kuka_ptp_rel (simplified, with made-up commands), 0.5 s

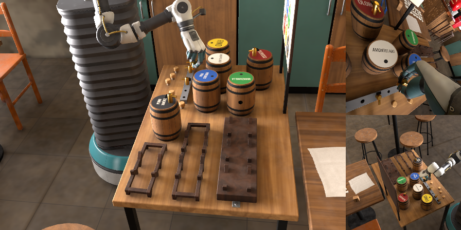R joints -1 33 110 6 -100 59, 364 -443 154, -20 8 -98, 53 -83 -18, 8, tips 15 35 124, 24 58 125, 6 58 125, -10 43 56, -22 42 51. Torso joints 427. Base. Camera 235 -1785 918, 1 80 -60, 99 -8 -10

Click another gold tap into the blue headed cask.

PTP_REL {A1 2.57, A2 8.95, A3 -1.55, A4 16.38, A5 5.57, A6 -16.26}
GRIP(0.0)
SET_thumb({thumb_x 1.1, thumb_y 0.3, thumb_z 0.3})
SET_index({index_x -1.1, index_y -0.6, index_z 0.0})
